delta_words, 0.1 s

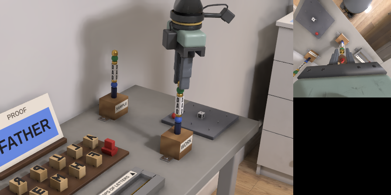R 94 395 978, 0 100 0, 29 0 -96, 23. Camera 572, 2 41 91, 100 -5 0

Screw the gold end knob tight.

R left 1 ccw 28
